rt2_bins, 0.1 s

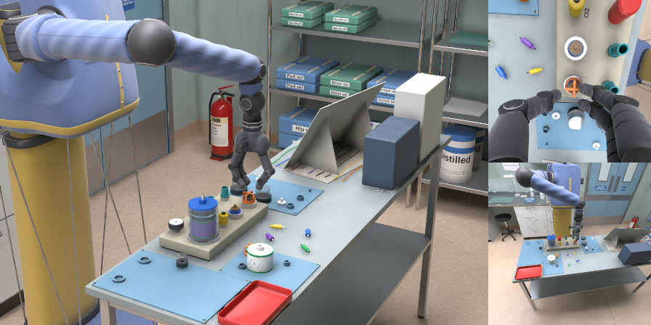R 685 34 81, 0 0 -100, -100 2 0, 29, tips 0 -26 175, 15 26 177, -15 26 177. Base. Camera 1766 -1876 1052, -46 80 -38, 87 50 0

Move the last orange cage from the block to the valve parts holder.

0 128 128 128 128 128 128 197 128 128 128 128 128 128 128 128 128 128 128 128
